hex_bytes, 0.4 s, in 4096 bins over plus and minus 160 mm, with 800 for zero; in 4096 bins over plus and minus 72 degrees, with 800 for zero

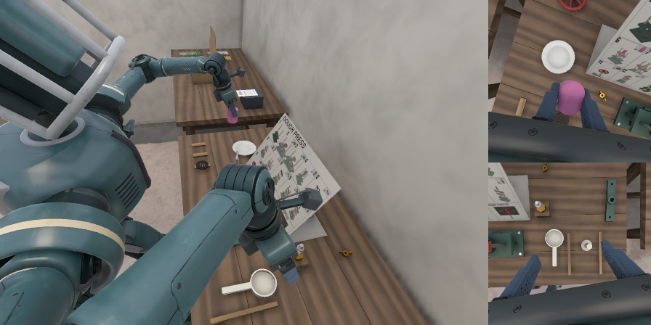R 85 424 217, 35 94 6, 42 -9 -90, 92. L -19 496 860, 30 94 13, 36 1 -93, 31. Base. Camera 749, 4 67 74, 100 -5 0

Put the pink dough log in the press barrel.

8008008008008008002AB66DBF56177AC8028E4B8E800800800
